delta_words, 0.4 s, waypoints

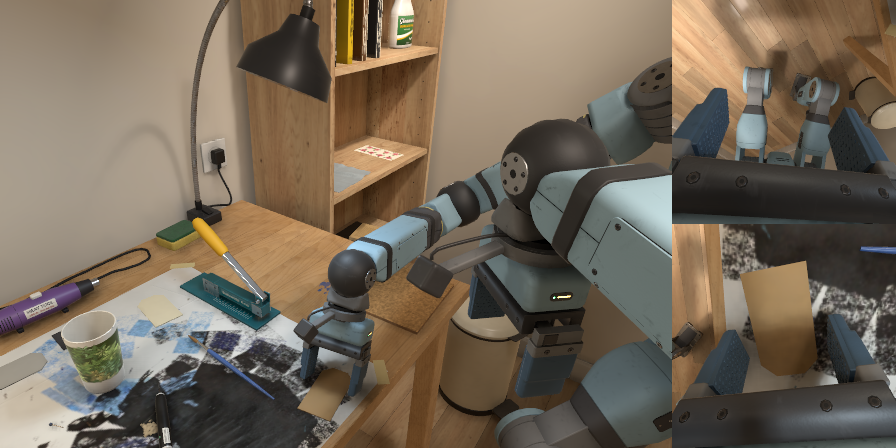R -1 566 549, -18 91 -38, -91 0 42, 74. L 170 300 338, 0 100 0, -14 0 99, 94. Camera 586, 0 46 89, 100 -1 0

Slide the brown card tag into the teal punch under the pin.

R down 5 tipaway 0 L right 0
